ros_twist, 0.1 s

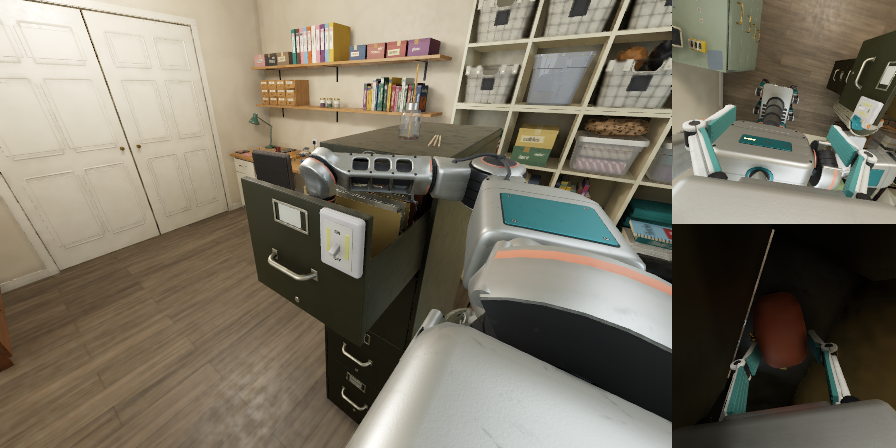R 477 -488 47, 3 0 -100, 57 -82 2, 76. L 342 -25 514, 0 0 -100, 0 -100 0, 144. Camera 98 -71 470, 55 -69 -46, -78 -62 0

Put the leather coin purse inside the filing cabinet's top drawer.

right_twist: {linear: {x: 0.000, y: 0.000, z: 0.000}, angular: {x: 0.00, y: 0.00, z: 0.00}}
right_gripper: {position: 0.066}
left_twist: {linear: {x: 0.000, y: 0.000, z: 0.000}, angular: {x: 0.00, y: 0.00, z: 0.00}}
left_gripper: {position: 0.144}
